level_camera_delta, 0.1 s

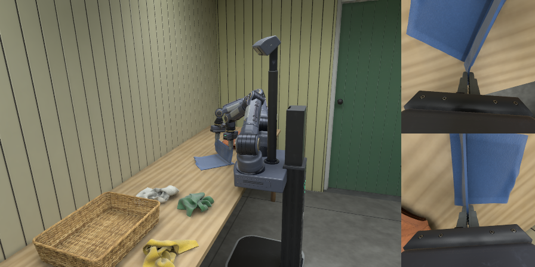R 93 683 2147, -13 99 -6, -88 -14 -45, 3. L 184 684 1962, 0 100 0, 75 0 66, 3. Base. Camera 1612, -1 28 96, 100 5 0

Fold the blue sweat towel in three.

R501502500500500499498 L500501500500500500497 B500500500
